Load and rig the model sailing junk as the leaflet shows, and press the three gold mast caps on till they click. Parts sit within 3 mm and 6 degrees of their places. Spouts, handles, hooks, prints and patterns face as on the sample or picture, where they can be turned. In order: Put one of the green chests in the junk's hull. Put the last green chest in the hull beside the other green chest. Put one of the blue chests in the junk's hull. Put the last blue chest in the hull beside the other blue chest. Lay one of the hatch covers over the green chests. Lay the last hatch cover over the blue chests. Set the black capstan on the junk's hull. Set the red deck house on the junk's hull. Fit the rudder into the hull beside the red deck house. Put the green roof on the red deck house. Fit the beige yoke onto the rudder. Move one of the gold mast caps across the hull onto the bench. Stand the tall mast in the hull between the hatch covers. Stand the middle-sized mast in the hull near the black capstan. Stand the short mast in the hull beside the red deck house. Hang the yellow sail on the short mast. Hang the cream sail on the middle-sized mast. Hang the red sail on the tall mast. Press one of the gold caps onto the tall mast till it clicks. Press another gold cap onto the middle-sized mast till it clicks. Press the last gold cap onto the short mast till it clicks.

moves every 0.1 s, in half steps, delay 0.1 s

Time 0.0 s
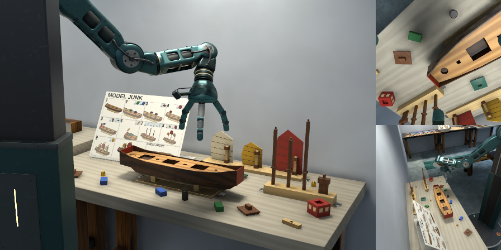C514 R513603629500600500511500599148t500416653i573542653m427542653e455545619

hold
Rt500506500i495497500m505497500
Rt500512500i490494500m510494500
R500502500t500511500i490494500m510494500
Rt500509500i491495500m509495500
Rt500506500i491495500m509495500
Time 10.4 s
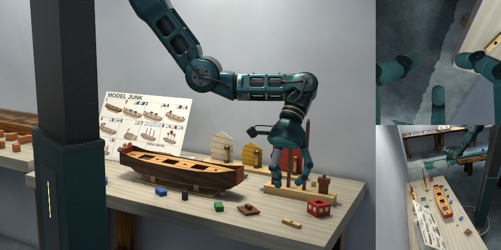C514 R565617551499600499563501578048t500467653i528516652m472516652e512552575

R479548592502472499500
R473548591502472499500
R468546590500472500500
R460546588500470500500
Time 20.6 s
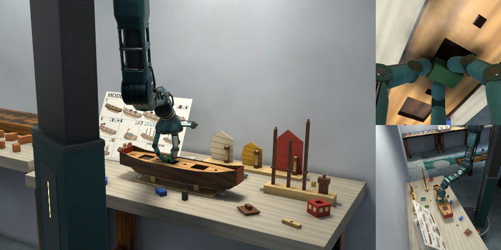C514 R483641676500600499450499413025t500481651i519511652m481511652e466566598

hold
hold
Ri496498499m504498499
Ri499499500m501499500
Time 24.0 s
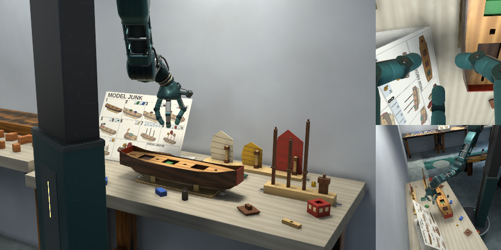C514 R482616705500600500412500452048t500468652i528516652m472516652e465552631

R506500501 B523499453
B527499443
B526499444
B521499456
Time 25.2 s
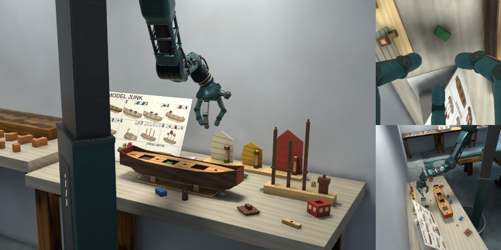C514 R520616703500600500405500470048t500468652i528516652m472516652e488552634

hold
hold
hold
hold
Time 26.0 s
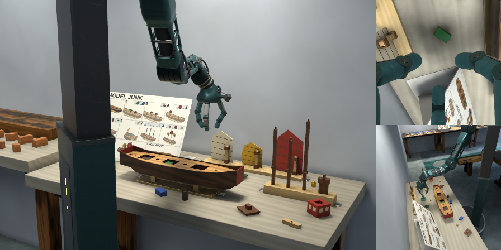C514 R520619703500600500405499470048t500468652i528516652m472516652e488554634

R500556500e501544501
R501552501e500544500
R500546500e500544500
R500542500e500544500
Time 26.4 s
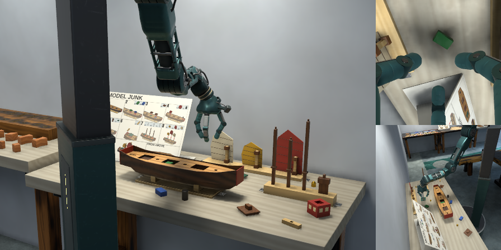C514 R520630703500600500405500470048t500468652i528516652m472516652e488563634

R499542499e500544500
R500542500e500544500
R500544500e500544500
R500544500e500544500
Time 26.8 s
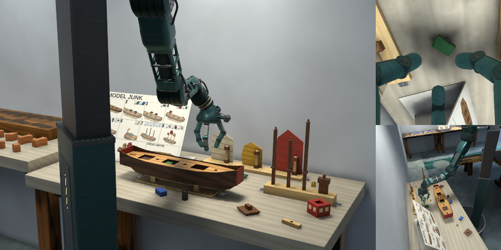C514 R520639703500600500405500470048t500468652i528516652m472516652e488572634

R500542500e500544500
R500540500e500544500
R500538500e500544500
R500528500e499544499
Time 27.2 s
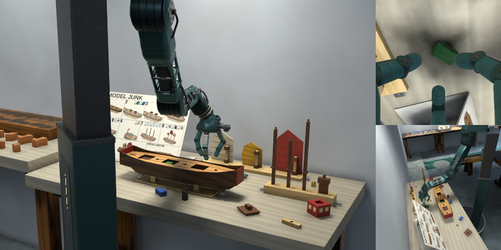C514 R520648703500600500405500470048t500468652i528516652m472516652e488581634

R500514500
hold
hold
hold
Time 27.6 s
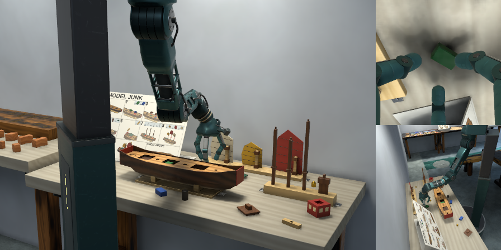C514 R520650703500600500405500470048t500468652i528516652m472516652e488587634

hold
R500516497500504500500
R501530496500506500500
R501540496500508500500
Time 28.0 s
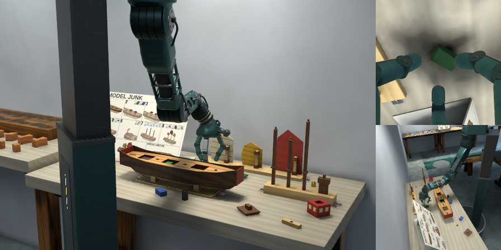C514 R520652703500600500404500472048t500468652i528516652m472516652e488587634

R500542497501506499500
R499536499
R499526499
R500512500
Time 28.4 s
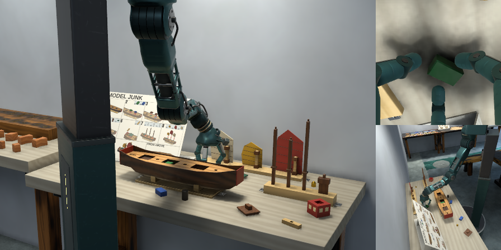C514 R520660702500600500403500475048t500468652i528516652m472516652e488586635

hold
hold
Rt500502500i498499500m502499500
Rt500507500i493496500m507496500
Rt500503500i498499500m502499500
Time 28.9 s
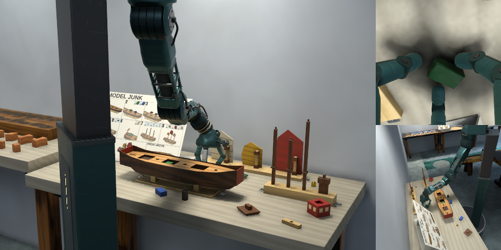C514 R520661702500600500403500475046t500469652i527515652m473516652e489586636

Rt500504499i495497498m506497498
Rt500501500i498499500m502499500
Rt500504500i497498500m504498500
Rt500503501i498499501
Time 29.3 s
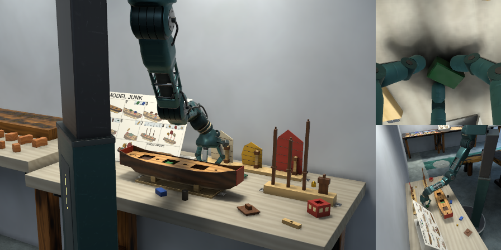C514 R520661702500600500403500475035t500474652i522513652m478513652e489586636

Rt500504501i497498501m504498501
Rt500501500i498499500m502499500
Rt500504499i494497498m506497498
Rt500503498
Rt500504499i494496498m506496498
hold
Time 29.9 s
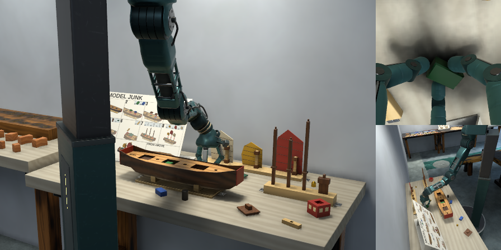C514 R520661702500600500403500475026t500480651i519511652m481511652e489586636

Ri494497498
Rt500498501i499500500m501500500
R500498500t500497501
R500482500500498500500
R499464499500492500500
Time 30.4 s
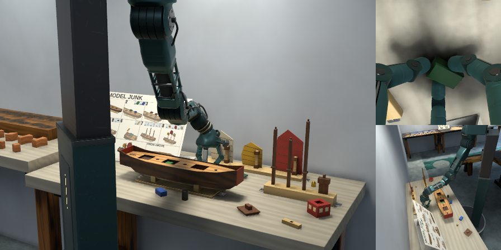C514 R520660702500600500403500475028t500479652i520511653m481511653e489586636

R494440494500482500500
R487426487499472501500i498499499
R480422480500466500500
R472430471500464500500i497498499m502499499
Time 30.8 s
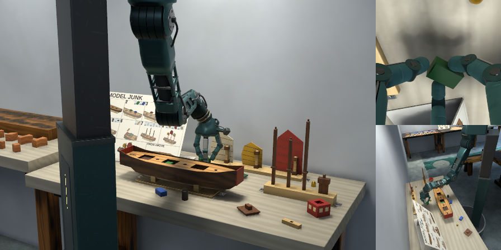C514 R518647701500600500408500461028t500478652i520511653m481511653e487589630

R461444463499464501500
R455458457499464501500
R450472451500464500500
R447482448500464500500m503498499
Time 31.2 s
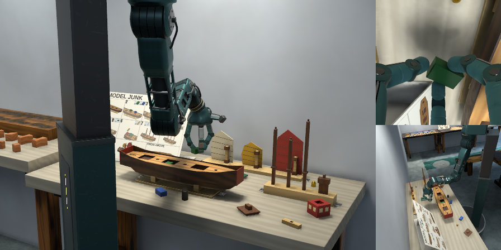C514 R510637693500600500421500438028t500478652i519511653m480511653e484595620

R443490444499464501500i497498499
R441494443499464501500
R440500441499466501500
R443504444499470501500
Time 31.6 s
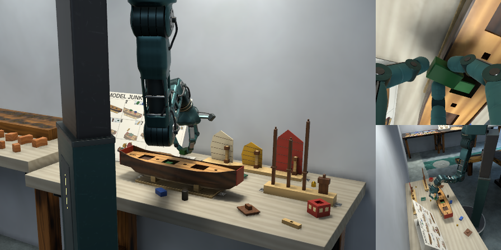C514 R498634681500600500440501420028t500478652i519511653m481511653e480599607

R457508456500480500500m504498498
R471512470500488500500i496498498
R486508486
hold
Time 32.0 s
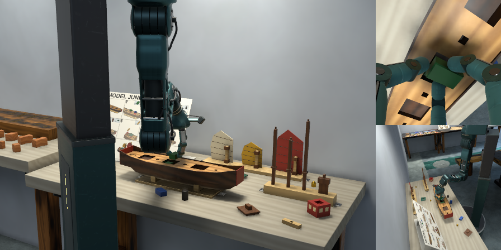C514 R490636673501600500451501413027t500478652i519511653m481511652e478601596

hold
R500502500
Rm504497498
R499504499
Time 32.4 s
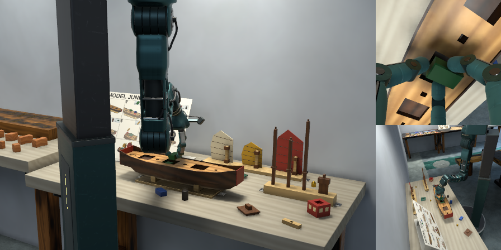C514 R490636673500600500451500413027t500478652i519511652m481511652e478601595

R499512499501502501500m505497499
R499518499
R501518499
R500514500i495497498
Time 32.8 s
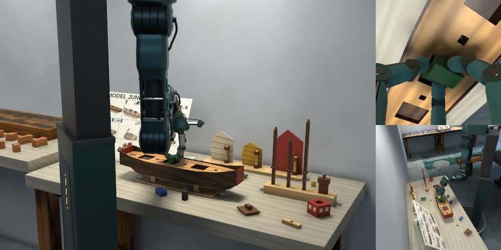C514 R489639672500600501451500413027t500478652i519511652m481511653e478601594

R500514500
R500510500
hold
Ri495497499m505497497
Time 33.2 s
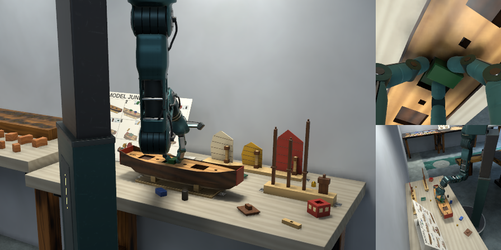C514 R489641672500600501450501413027t500478652i519511652m481511653e478601593

hold
hold
hold
Rt500497500i499499499m502499498
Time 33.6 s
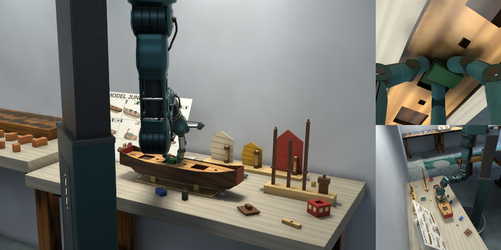C514 R489641672500600501450501413027t500478652i518511652m481511653e478601593

Rt500494500i502501499m499500498
Ri503502499m499501498
Ri504502500m499501499
Rt500497501i504502501m498501500
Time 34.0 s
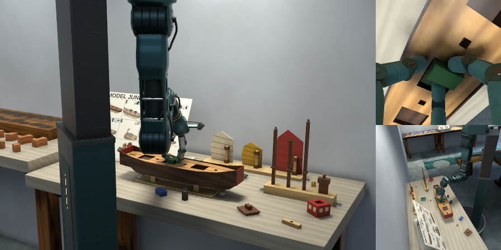C514 R489641672500600501450501413032t500475652i520512651m479512651e478601593

Rt500497501m498501501
Rt500497501i504502501m498501501
Rt500497501m498501501
Ri504502501
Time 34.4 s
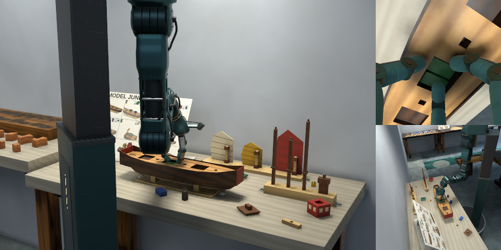C514 R489641672500600501450501413037t500473652i523513651m477513652e478601593

Rt500495501i505503501m497502500
Ri506503501m498501500
Rt500495501i505503502
Ri505503502m499500501
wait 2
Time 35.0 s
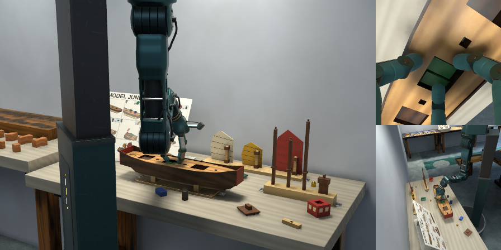C514 R489641673500600501450501413043t500469653i525515652m475515652e478601593

R503498497497504497500t500492500i510506501m494503500
R506492497497508491500t500488500i514508501m492504500
R507486499497512483500t500492500
R509484497495514477500t500499500i502501500
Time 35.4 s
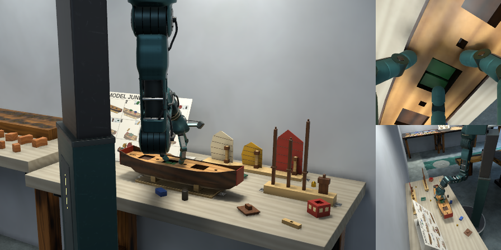C514 R490640672504600500447502415061t500460653i535520653m469518653e478601594

R510484496493516473500t500503500i497498500
R510484496495518472500
R510484496496518470500
R510486496497516472500
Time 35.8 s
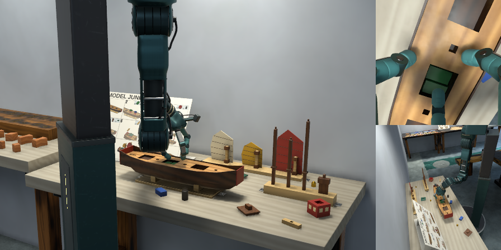C514 R493636671523597494438510422061t500461653i534520653m467519653e476601597

R510488496499512479500
R509492497499510484500
R504504499
R501516499
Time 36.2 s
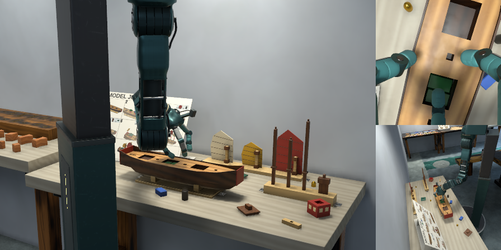C514 R495634670536593491434518427061t500461653i534520653m467519653e475601600

R501522499
R500520500
R500516500
R500512500
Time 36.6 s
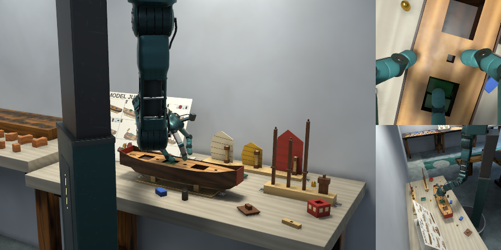C514 R495638670536593490434518427061t500461653i534520653m467519653e475601599

R500512500
R500510500
R501508496
R503506494
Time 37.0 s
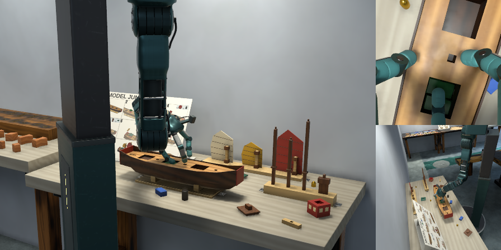C514 R495640670536593491434518427060t500461653i534520653m469518652e475601599

R503506492m497502501
R503504492
R503500492m495503501
R501494496m495503502
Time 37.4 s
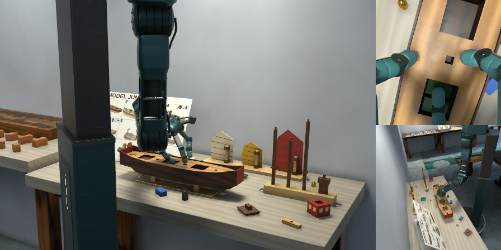C514 R495640669536593491434518427059t500461653i534520653m469518651e475601598

R500484497m495503502
R500476500
R500474500m500500499
R500476500m502499499
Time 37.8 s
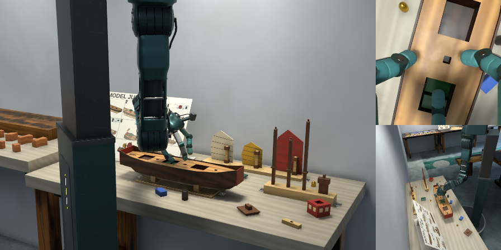C514 R495637669536593491434518427063t500461653i534520653m464521653e475601598

R500484500
hold
hold
hold
R482498510503502506500t500506499i494497499m504497500
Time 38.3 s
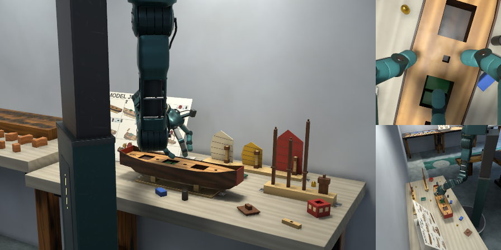C514 R495634669536593491434518427061t500461653i534520653m466520653e475601599

R462496521506504511500
R442494535508508520500t500505500m504497500
R430494540510510524500t500502499m503499499
R437496536508508520500t500504499i494497498m506497498
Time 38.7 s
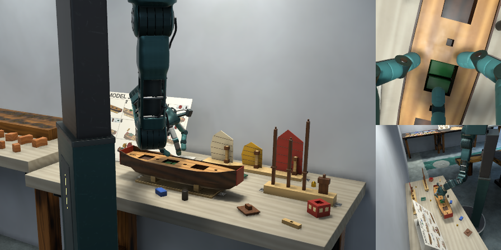C514 R488633673529596493431516430051t500467652i529517652m470517652e474600603

R454502525506504514500t500501500i499499500m502499500
R477502511t500504500i496497499m505497499
Rt500498501i502501501m498501501
R500500500
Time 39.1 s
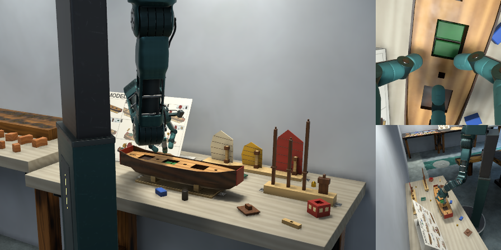C514 R478633678518598496426511433044t500470652i526515652m474515652e472599608

hold
B499500500
B492500500
B478500501
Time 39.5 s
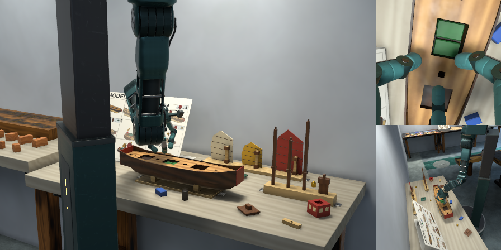C514 R478633678518598496426511433048t500468652i527516652m472516652e471599608

B462500503
B449499506
B442499506
B441499504
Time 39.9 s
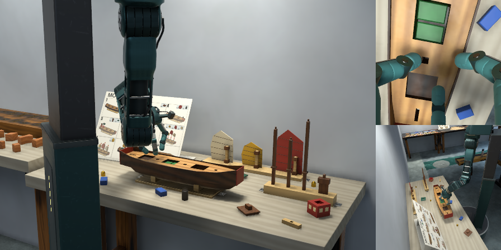C514 R467634673517598496426510434048t500468652i527516652m472516652e459599602

B446499503
B454499502
B467499502
B483499501
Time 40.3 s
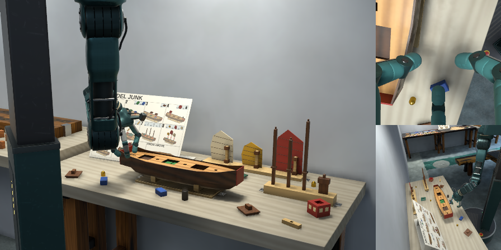C514 R444633663518598496426511433048t500468652i528516652m472516652e438599593

hold
hold
hold
hold
